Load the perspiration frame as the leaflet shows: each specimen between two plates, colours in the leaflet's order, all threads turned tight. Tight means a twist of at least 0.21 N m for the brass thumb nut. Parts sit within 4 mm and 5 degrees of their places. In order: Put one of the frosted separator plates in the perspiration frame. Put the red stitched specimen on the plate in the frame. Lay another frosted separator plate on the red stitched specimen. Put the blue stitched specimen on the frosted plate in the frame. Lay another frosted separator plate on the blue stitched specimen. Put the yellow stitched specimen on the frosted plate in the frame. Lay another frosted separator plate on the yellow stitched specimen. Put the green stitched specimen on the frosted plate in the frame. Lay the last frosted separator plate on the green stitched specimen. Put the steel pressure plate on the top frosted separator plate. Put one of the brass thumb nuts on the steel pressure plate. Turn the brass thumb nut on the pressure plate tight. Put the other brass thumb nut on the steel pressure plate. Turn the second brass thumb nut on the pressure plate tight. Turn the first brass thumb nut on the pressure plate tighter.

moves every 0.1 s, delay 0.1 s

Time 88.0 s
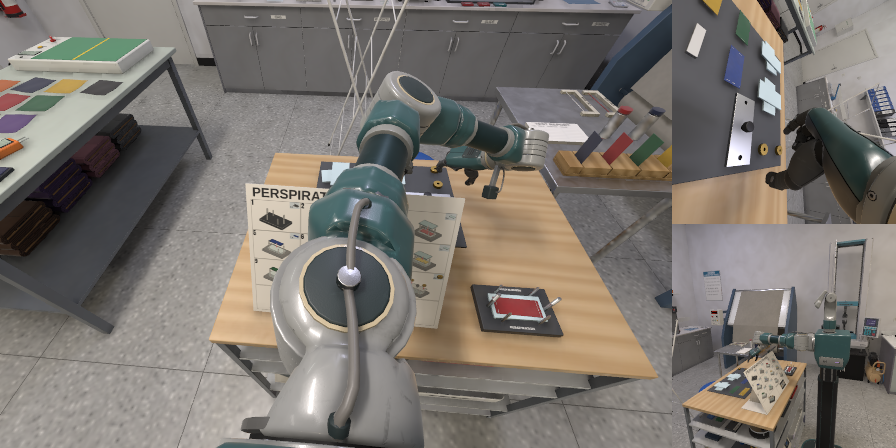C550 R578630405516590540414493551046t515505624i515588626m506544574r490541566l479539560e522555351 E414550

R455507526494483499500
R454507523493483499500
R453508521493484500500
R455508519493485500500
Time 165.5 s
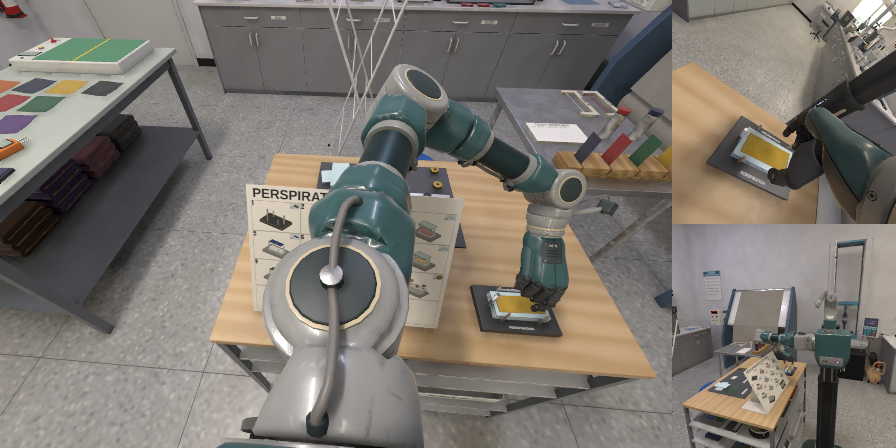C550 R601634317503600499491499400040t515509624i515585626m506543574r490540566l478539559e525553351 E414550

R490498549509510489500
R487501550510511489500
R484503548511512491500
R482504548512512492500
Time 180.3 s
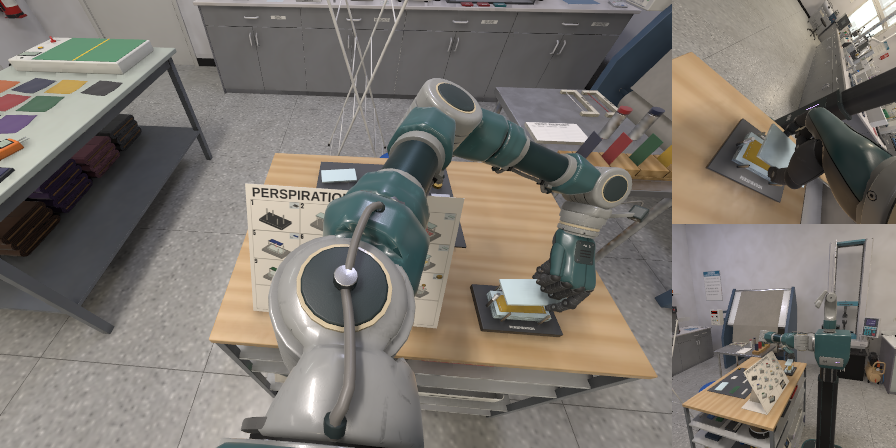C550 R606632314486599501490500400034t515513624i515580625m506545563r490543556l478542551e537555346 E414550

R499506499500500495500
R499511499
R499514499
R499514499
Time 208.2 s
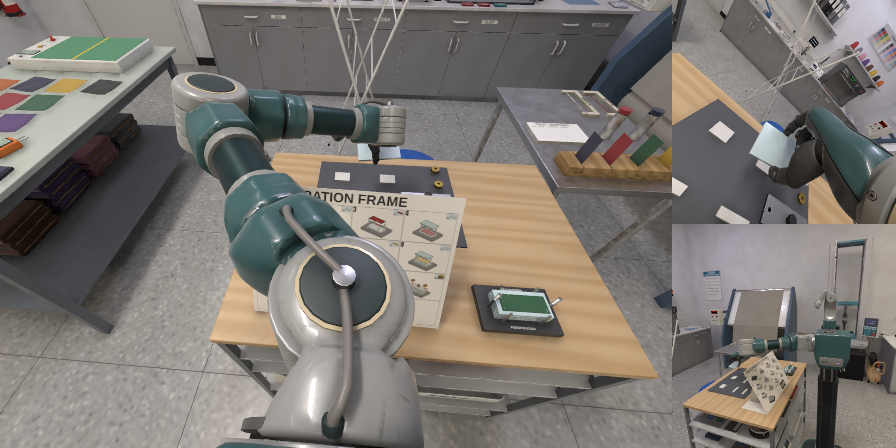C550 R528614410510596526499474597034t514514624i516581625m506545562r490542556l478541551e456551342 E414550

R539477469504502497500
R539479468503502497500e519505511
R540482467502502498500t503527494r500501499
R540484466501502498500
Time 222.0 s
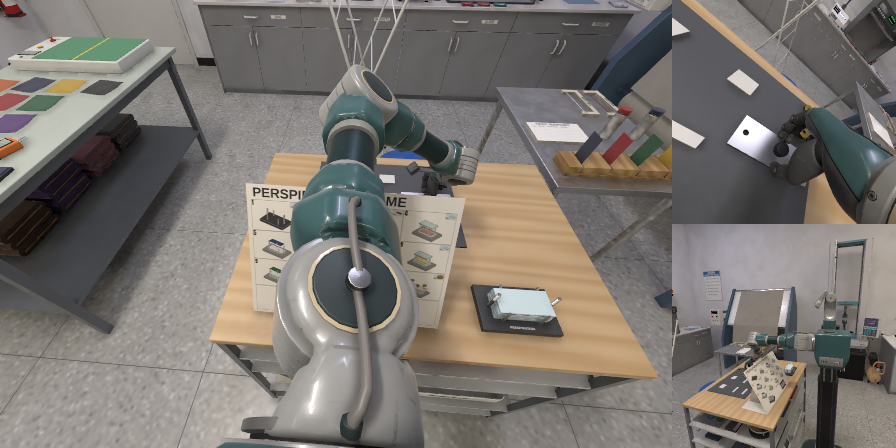C550 R569650403500600500509500600037t515521624i523573625m506573625r490541566l478539560e508555354 E414550

Rt500504500i500496500m500496500
Ri500496500m500496500
Rt500504500i500496500m500496500
Rt500504500i500496500m500496500
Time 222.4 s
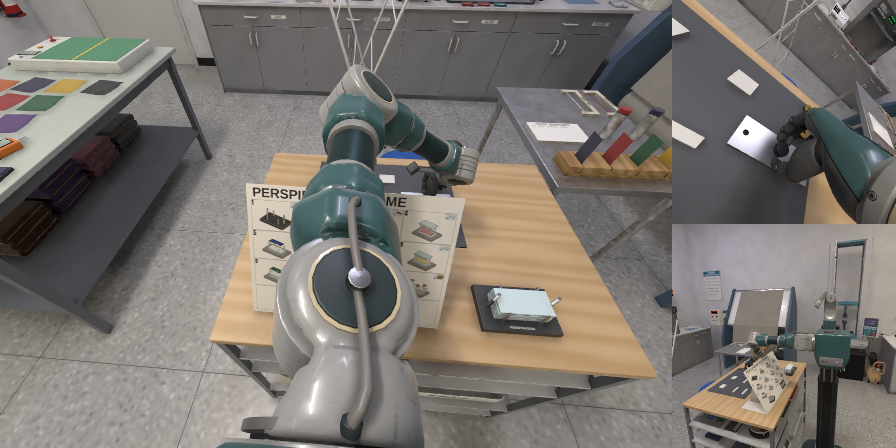C550 R569650403500600500509500600027t515526624i523568625m506568625r490541566l478539560e508555354 E414550

Rt500504500i500496500m500496500
Rt500504500i500496500m500496500
Rt500501500i500501500m500495500
Rt500505499i500498499m500498499r500500499
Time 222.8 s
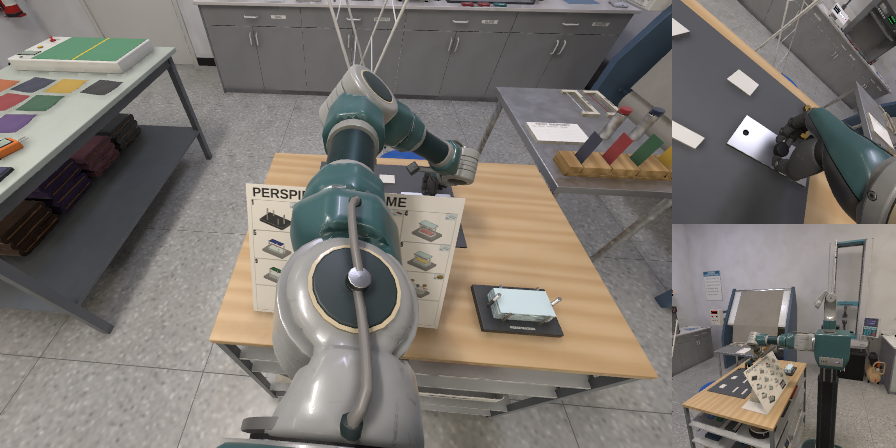C550 R569650403500600500509500600019t515530625i524564626m506563626r490541566l478539560e508555354 E414550

Rt501514495i499493497m500494497r500500497l501500498
Rt502522492i499489496m500491495
Rt501517495i499492498m500493497r500500497l501500497
Rt501517495i499492498m500492497r500500497
Rl501500497
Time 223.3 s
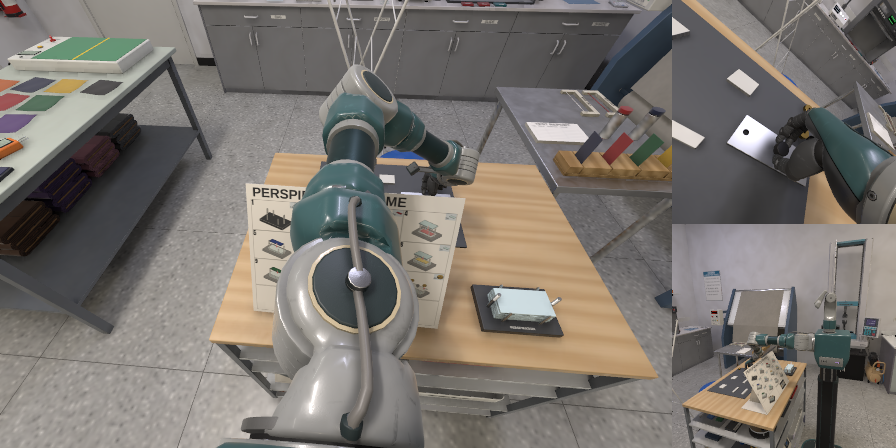C550 R569651403500600500509500600016t516532624i524563625m506563625r490540563l479539557e508555354 E414550

Rt501517494i498491497r500500497
Rt501518494l500500498
R499498499i498490497m500491496r499500497l500500498
R499491499t502519493l500500498
R499483499t502520493m499490496r500501497l500501498
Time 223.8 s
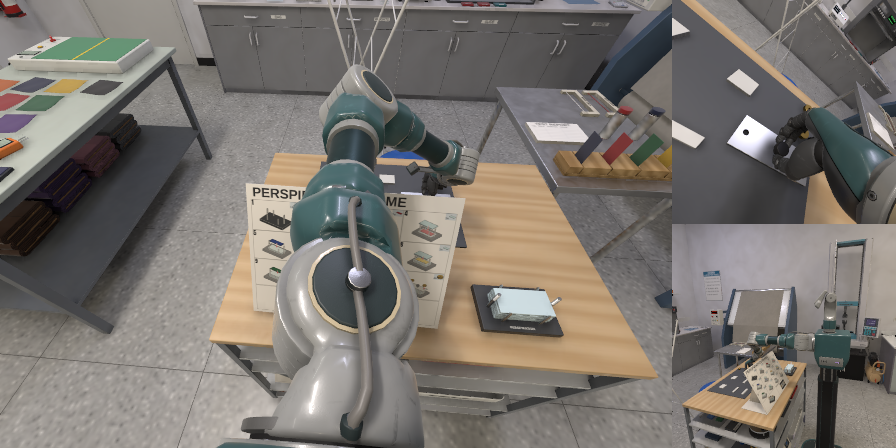C550 R569650402500600500509500600016t515532624i524563625m506563625r490540559l479539554e508554354 E414550

R499470499t502522492i498489497m499489495r500501498
R499459496501500500500t502523491i498488496m499488495l500501499
R502452488502500499500m500489495r500501499l500501499
R506451479503500497500
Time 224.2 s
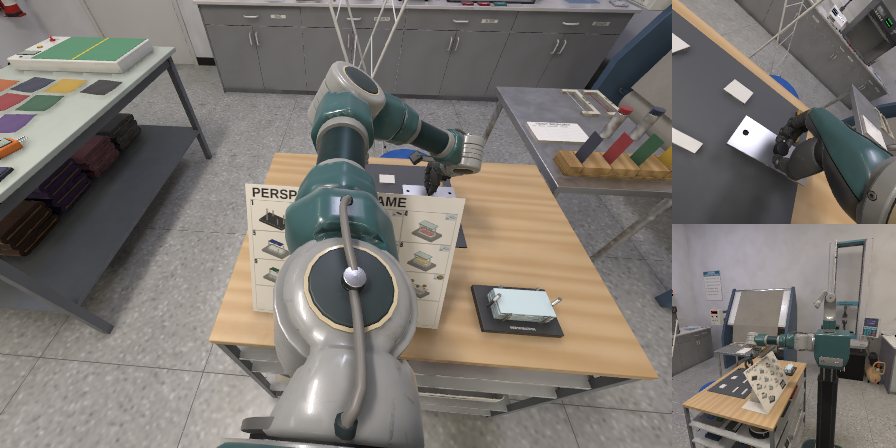C550 R569638401500600501509499600016t516532624i524563625m506562625r490541557l479541552e500553354 E414550

R509453471505500496500r500501499l500501499e484501499
R511456466506499496500e491503498
R512458463506499495500e495503500
R513460461506500494500
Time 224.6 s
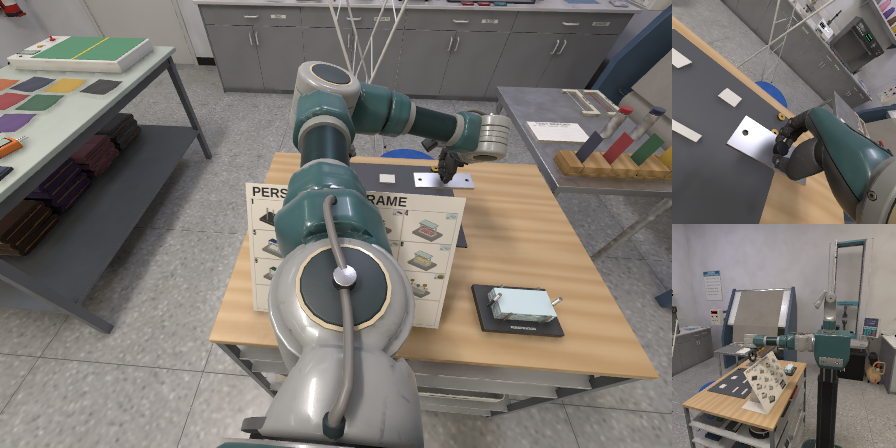C550 R574619390506600508508492599016t516532624i524563625m506562625r490542556l478542551e494553354 E414550

R514464459507500494500
R515467456507500493500
R517473453508500491500
R517480451508500490500
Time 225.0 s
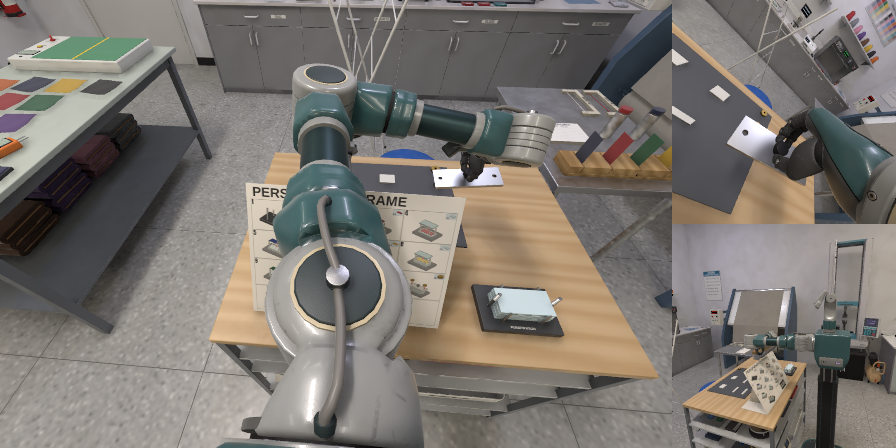C550 R579606376515598516508482598015t516532624i524563625m506562625r490542556l478542551e495553354 E414550

R519492450506501491500
R519504450504501492500
R520515451502501495500
R520521453499501498500
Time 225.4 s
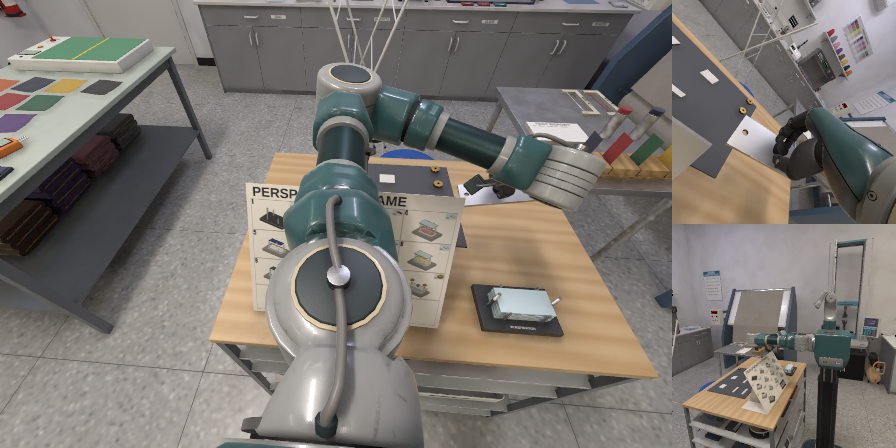C550 R588602356528593525505473596015t516532624i524563625m506562625r490542556l478542551e506553354 E414550

R520524456496501502500
R520524457493501506500
R520524457491500510500e548501485
R521523457490500512500
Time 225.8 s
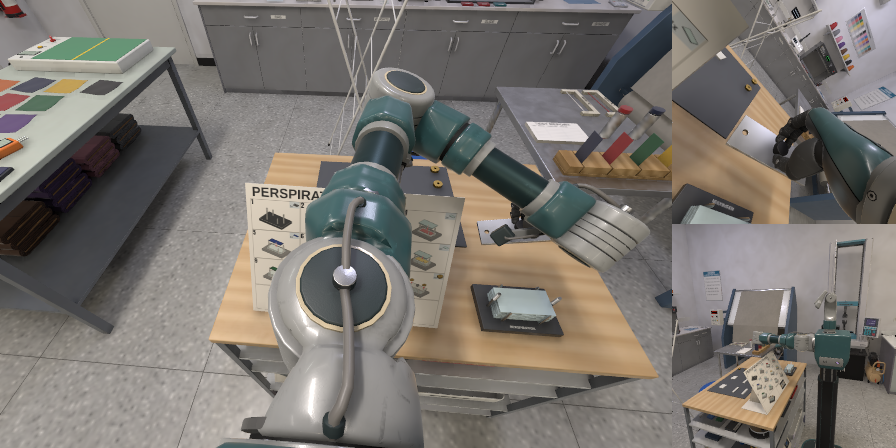C550 R597614335524595519508479597015t516532624i524563625m506562625r490542556l478542551e530554349 E414550

R522521459489499513500
R519521461489499513500
R515518469491500510500
R510514478494500507500
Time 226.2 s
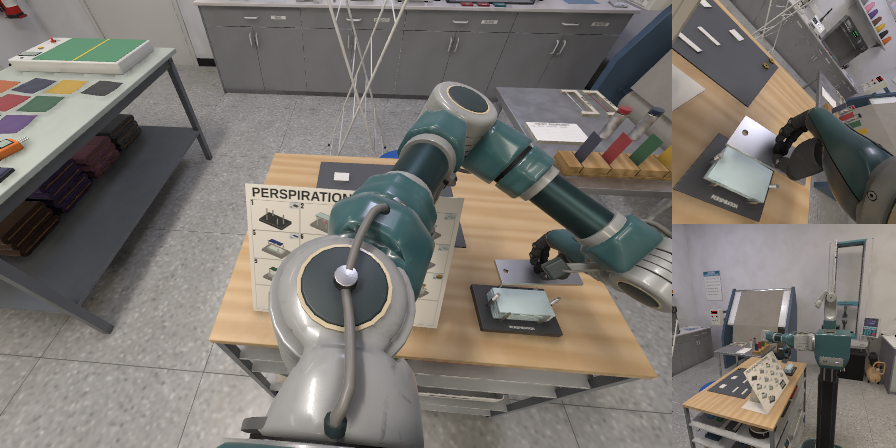C550 R604624321508600506508493599015t516532624i524563625m506562625r490542556l478542551e544556342 E414550

R505508489497500504500
R501503495498500502500
R499500498
hold
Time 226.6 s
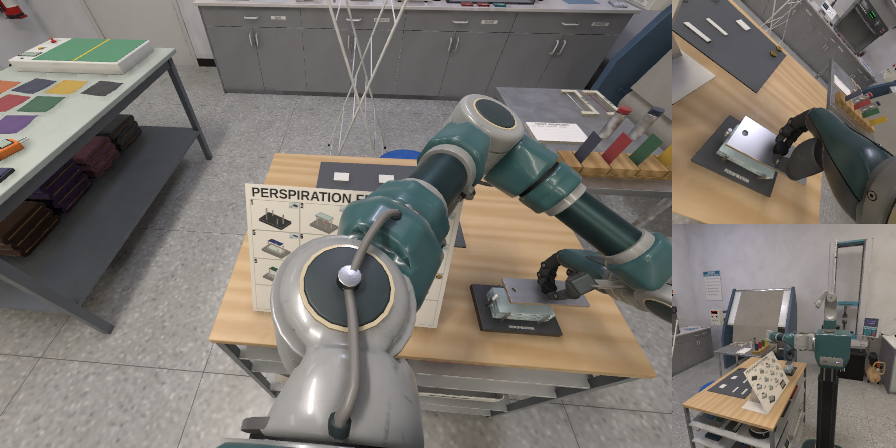C550 R607629315500600500509500600015t516532624i524563625m506562625r490542556l478542551e550558338 E414550

hold
hold
hold
hold
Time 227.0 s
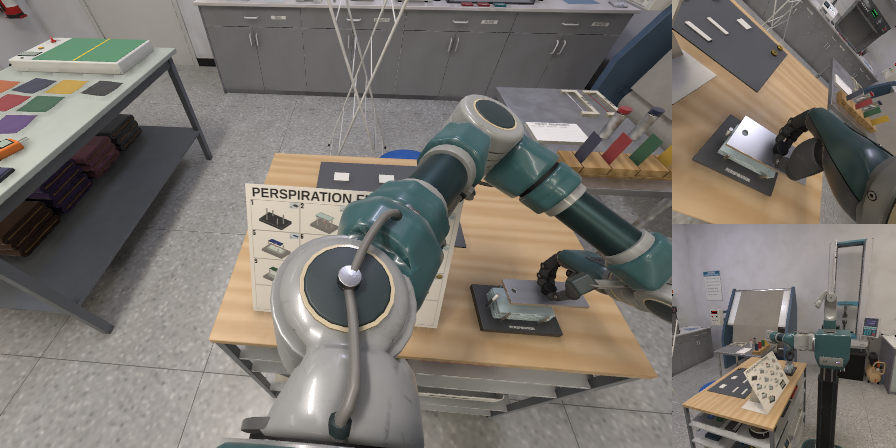C550 R607629314500600499509501600015t516532624i524563625m506562625r490542556l478542551e550558338 E414550

hold
hold
hold
R497498499501500500500
R495499500
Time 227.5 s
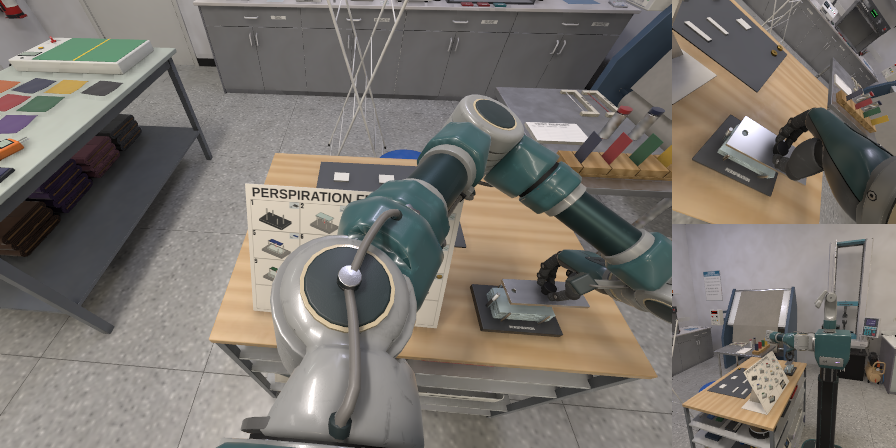C550 R607629314500600500509500600015t516532624i524563625m506562625r490542556l478542551e550558338 E414550

R494500500501501500500
R494500499501501500500
R493500498501501500500
R493500499
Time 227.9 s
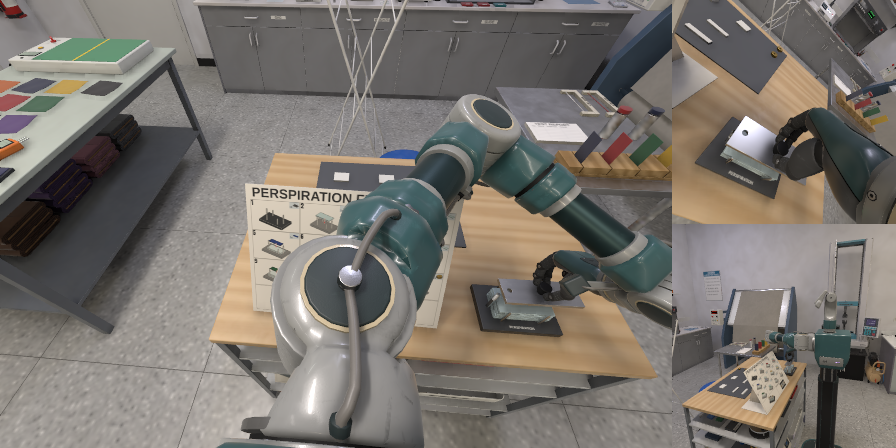C550 R605630315500600501510499600015t516532624i524563625m506562625r490542556l478542551e549558339 E414550

R494500499502500500500
R494499499
R494500499501501500500
R494500500501501500500
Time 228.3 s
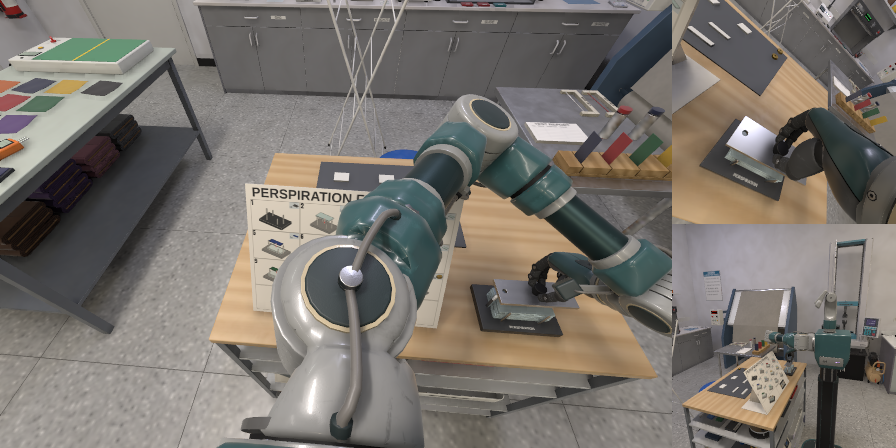C550 R602631315500600503510497599015t516532624i524563625m506562625r490542556l478542551e548558339 E414550

R496501499
R498501499
R499502499
R499502499
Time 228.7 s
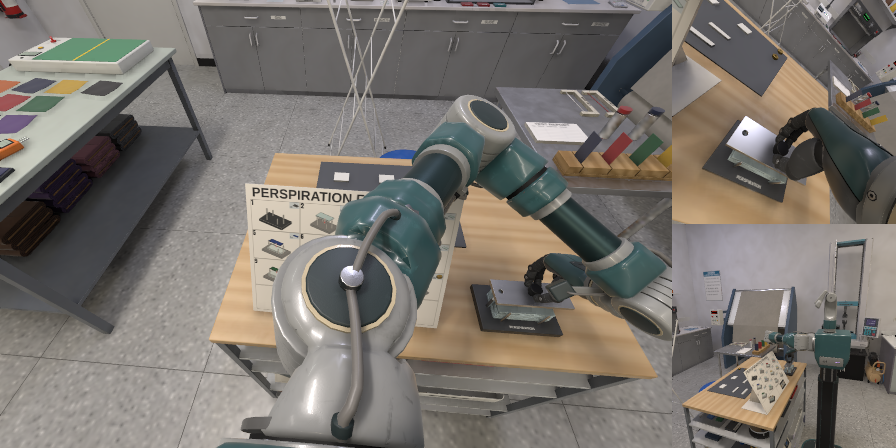C550 R602632315500600503511497599015t516532624i524563625m506562625r490542556l478542551e548559339 E414550

R499502498
R499502499
R499503499
R499503499
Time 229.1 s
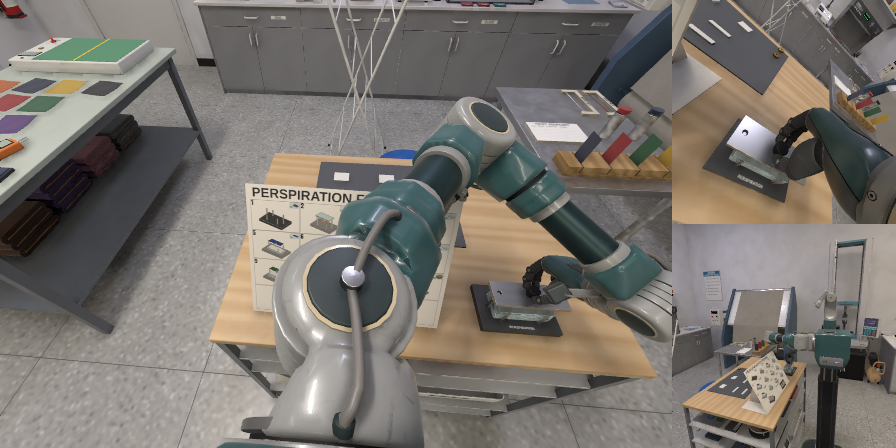C550 R602634315500600503511497599015t516532624i524563625m506562625r490542556l478542551e548559339 E414550

R499503499
R499503499
R499503499
R499503499
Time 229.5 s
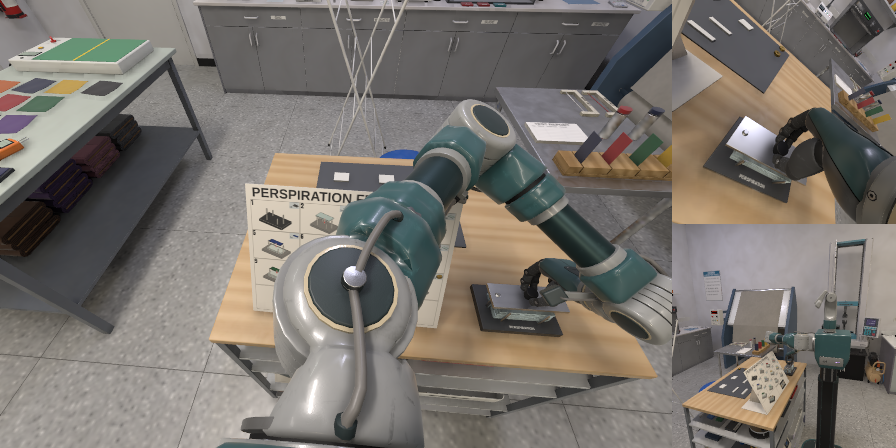C550 R602637315500600503511497599015t516532624i524563625m506562625r490542556l478542551e549560339 E414550

R499503499
R499503499
R499501499
hold
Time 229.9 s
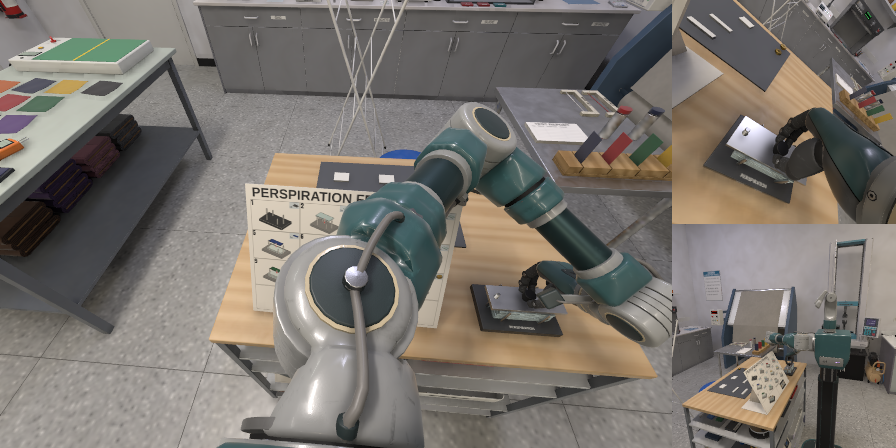C550 R602639315500600503511497599015t516532624i524563625m506562625r490542556l478542551e549561338 E414550

hold
R499499499
R499500499
R499501499i498487495r499501500
R499501499
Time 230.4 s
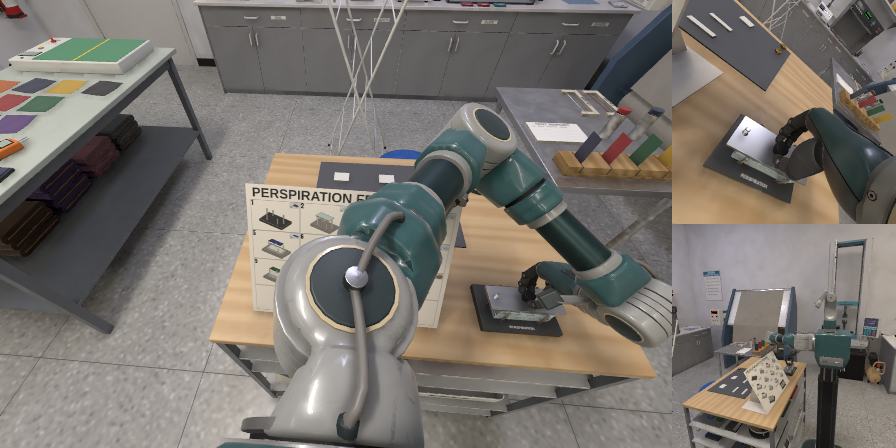C550 R602639315500600503511497599015t516532624i524563625m506562625r490542556l478542551e549561338 E414550

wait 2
R498498499
Rt502517494i498490497m500492497
R499497500t501506498i499497499m500497499
Rt500499500i500501500m500501500
R499498499t500499500i500501500m500501500
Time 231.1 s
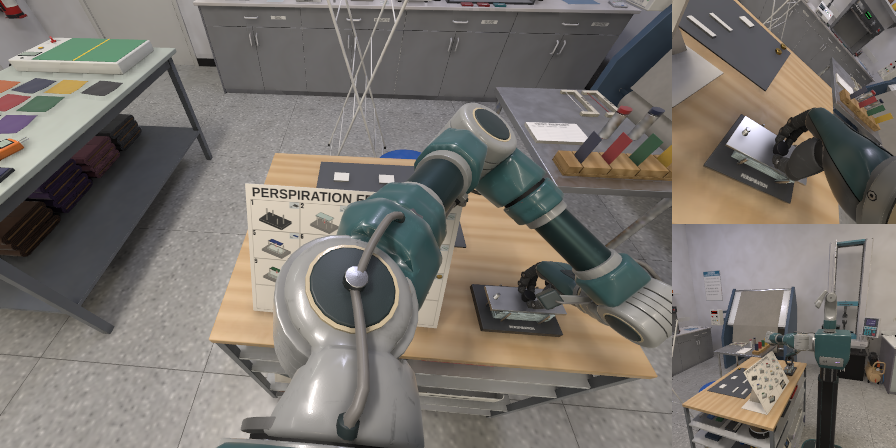C550 R602639315500600503511497599016t516532624i525563625m506562625r490543556l478542551e549561338 E414550

Rt500499500i500502500m500502500
Rt500499500i500502500m500502500
Rt500494500i500506500m500506500r500499501l500499501
Rt500493500i500506500m500507500r500497503
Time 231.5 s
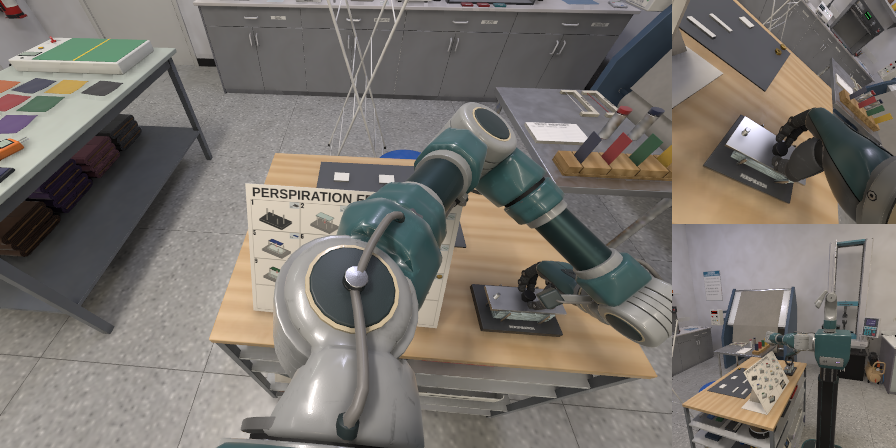C550 R602638315500600503511497599023t516529624i525567625m506566625r490542556l478542551e549561338 E414550

Ri499504500m500505500r500498506l501498505
Rt499497500r500499504l501499504
R499498499r500500503
R500491499r500500502l501499503
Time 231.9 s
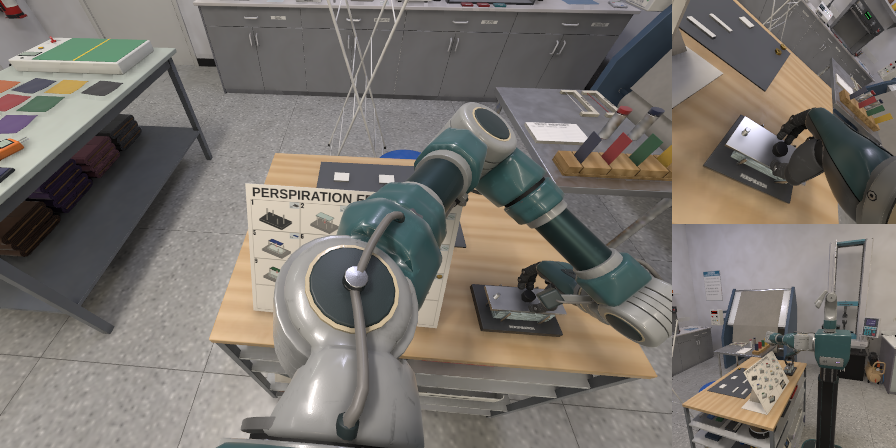C550 R602638315500600503511497599033t515523624i524571625m506571625r490540561l478540555e549561338 E414550

R502483499
R502479499r500500502l501499503
R502480499r500500502l500500502
R501487499r500500502
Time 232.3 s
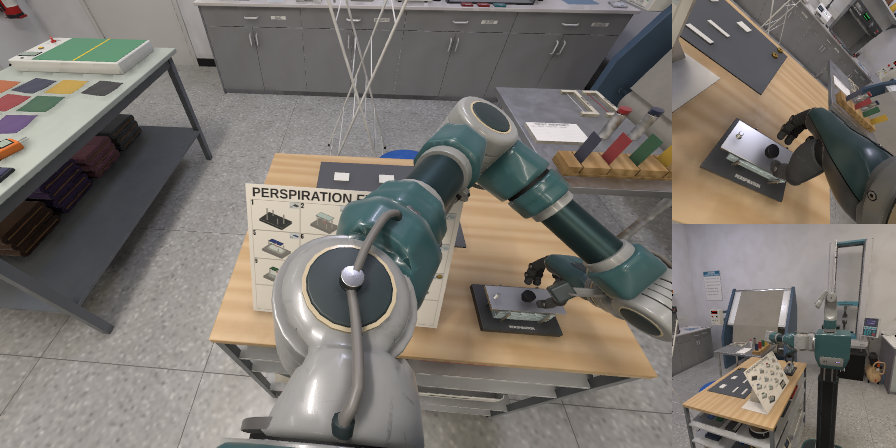C550 R603631315500600503511497599034t515522624i524571625m506571625r490540564l479539558e549558339 E414550

Rr500500502
hold
hold
hold
R502495508503500496500t500497500i500503500m500504500
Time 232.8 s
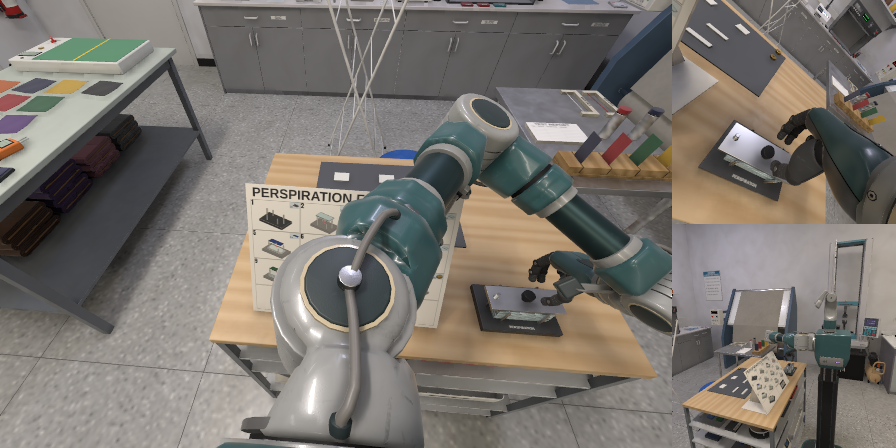C550 R603630315500600503511497599034t515522624i524571625m506571625r490540566l479539559e549558339 E414550

R505491519505500493500t500495500i500505500m500506500
R508488531507499489500m500505500
R510488539509499487500
R512488544509499487500
